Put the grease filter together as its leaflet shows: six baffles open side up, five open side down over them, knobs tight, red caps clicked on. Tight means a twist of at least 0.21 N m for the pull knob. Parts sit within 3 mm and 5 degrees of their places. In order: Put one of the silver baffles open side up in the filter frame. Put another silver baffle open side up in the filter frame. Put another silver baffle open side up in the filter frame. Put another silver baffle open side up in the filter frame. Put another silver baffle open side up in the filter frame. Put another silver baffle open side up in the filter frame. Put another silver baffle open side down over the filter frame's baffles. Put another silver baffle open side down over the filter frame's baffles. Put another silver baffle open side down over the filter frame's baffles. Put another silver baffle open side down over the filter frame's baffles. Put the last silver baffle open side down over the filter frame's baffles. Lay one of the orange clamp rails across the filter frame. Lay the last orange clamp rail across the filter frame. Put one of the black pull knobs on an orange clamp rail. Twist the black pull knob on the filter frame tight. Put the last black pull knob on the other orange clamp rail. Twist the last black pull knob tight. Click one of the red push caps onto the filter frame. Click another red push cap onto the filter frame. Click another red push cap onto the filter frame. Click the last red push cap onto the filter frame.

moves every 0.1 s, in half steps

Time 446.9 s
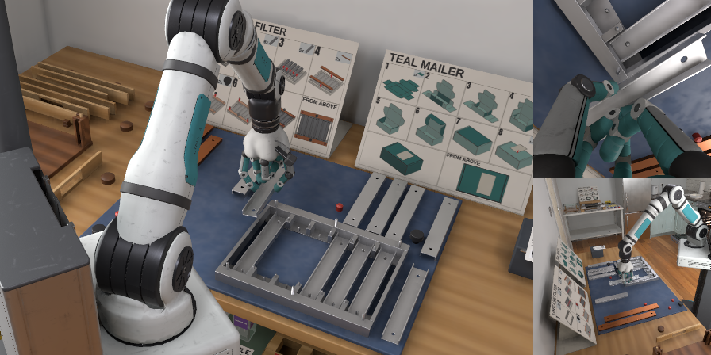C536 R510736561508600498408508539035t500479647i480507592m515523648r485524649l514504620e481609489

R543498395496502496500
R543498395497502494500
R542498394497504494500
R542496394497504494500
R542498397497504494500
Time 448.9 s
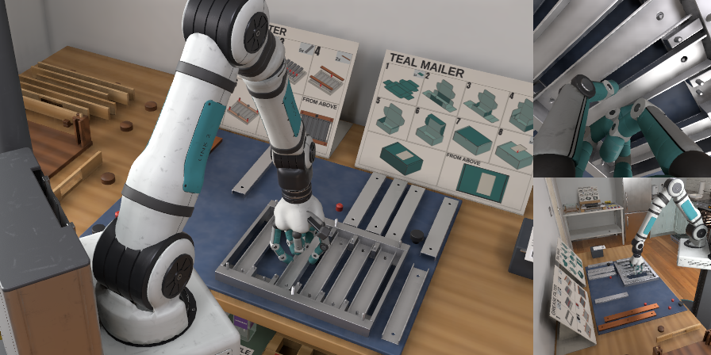C536 R527749519514599493411516543035t500479647i480507592m515523648r485524648l514504620e489602475

hold
R500498497
hold
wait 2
Rt500491498m500499500r500499500
Rt500492498m499500500r500499500
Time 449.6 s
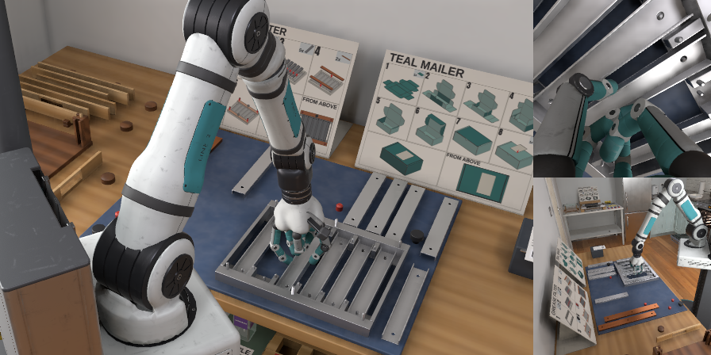C536 R527749519514599493411516543037t500476646i480507592m515523648r485523649l514504620e489602475

Rt500492498m499500500r500501500
Rt500492500r500501500
Rt500497501m501500500
Rt500500502m501500500
Rt500504502
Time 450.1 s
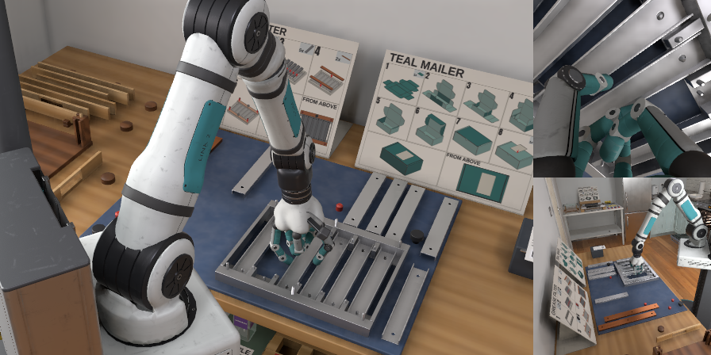C536 R527749519514599493411516543042t500470647i480507592m515523648r485524649l514504620e489602475

Rt500507502
Rt500508501
Rt500501500
Rt500497499
Rt500492498
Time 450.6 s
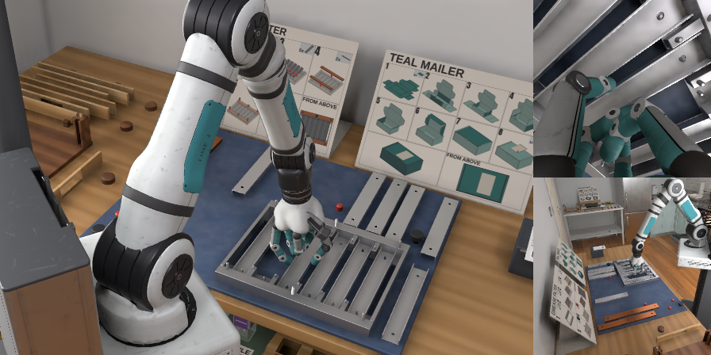C536 R527749519514599493411516543040t500473647i480507592m516523648r485524649l514504620e489602475

Rt500496499
hold
R500488497t500501501
R500474497
R501458496
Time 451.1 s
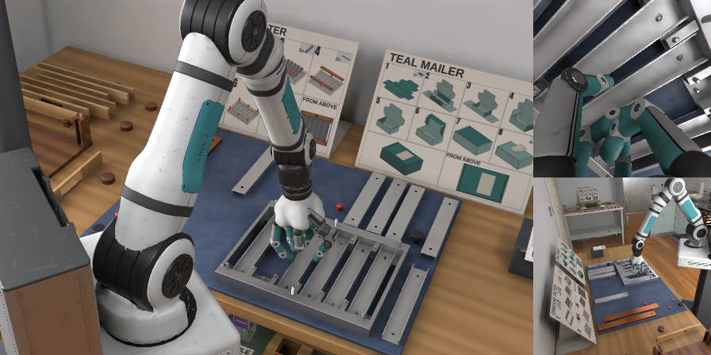C536 R527746519514599493411516543042t500470647i480507592m516523648r485524649l514504620e489601474

R511448491t500501500r499500499
R540458475502500504500m501501499r498500499
R572476458503500506500
R592490446504500507500m502501499r498501499
R596494445504500507500r498501499
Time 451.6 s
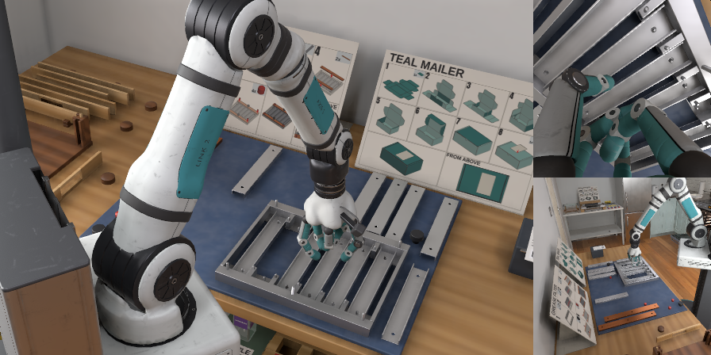C536 R543738510509599496410510543043t500471647i480507592m517524647r483524647l514504620e492598465

R593498445503500508500
R594498446504498507500
R594498446503498506500
R593498445503500506500
R583506449503500506500
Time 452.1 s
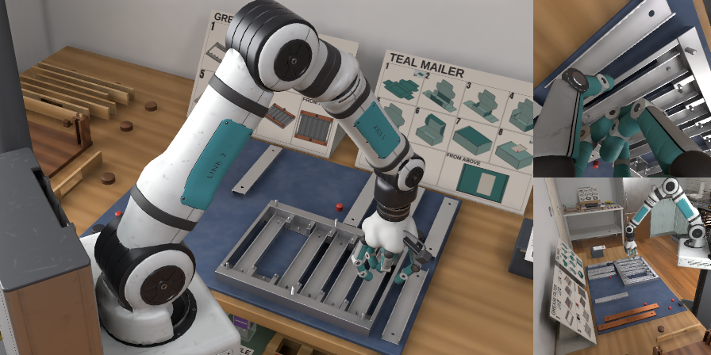C536 R568739496502600499410502543044t500471647i480507592m518524647r482525647l514504620e505602460

R574516457503500506500
R546528472
R521534487
R504524496
hold
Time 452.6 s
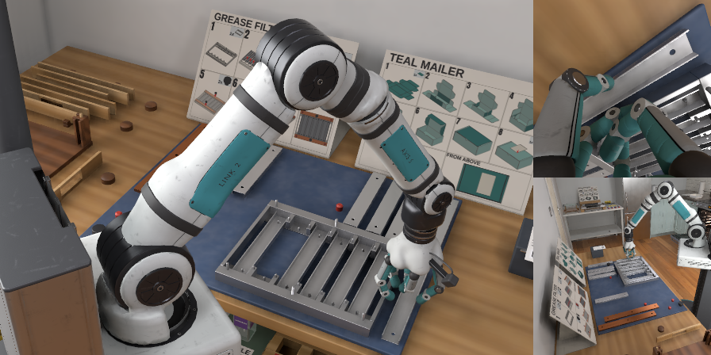C536 R577745491500600500409500542044t500471647i480507592m518524647r482525647l514504620e515608459

hold
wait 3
R499498499
hold
hold
R511496497495500490500
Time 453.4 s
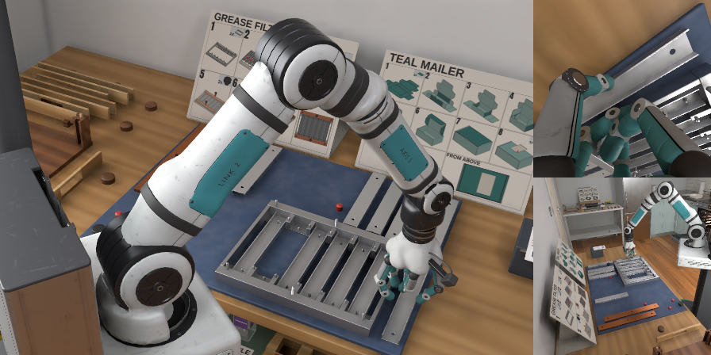C536 R577745491501600500410501543044t500471647i480507592m518524647r482525647l514504620e515608459

R521494495489498479500
R527492495488498472500
R525494494489498473500
R518502495494500480500
R511510497497500489500
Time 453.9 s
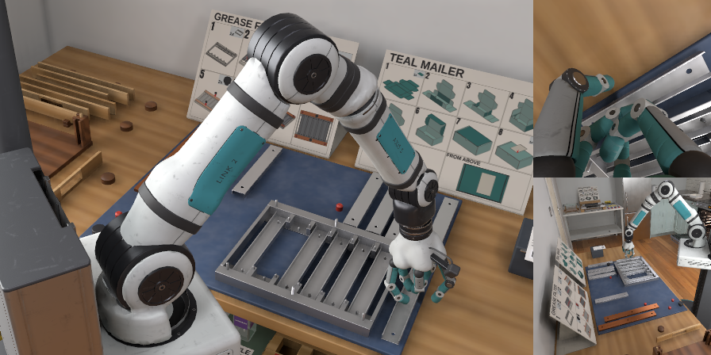C536 R584745490521597491412523541044t500471647i480507592m518524647r482525647l514504620e512607461

R504516498497500494500
R503518497
R505512494
R511504491
R514498491
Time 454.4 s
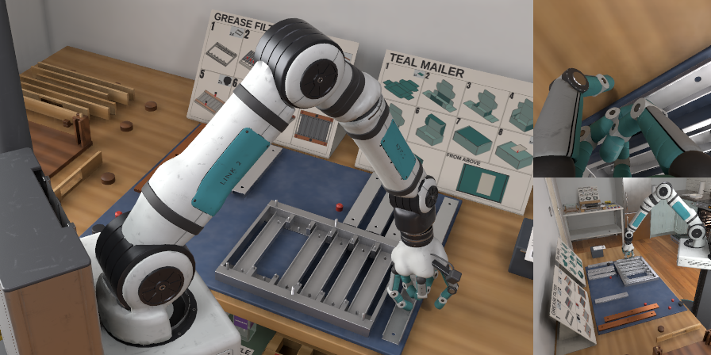C536 R586748489522597490412524540044t500471647i480507592m518524647r482525647l514504620e515609462

R512498493
hold
R501496496
R497486497
R496476499501500501500
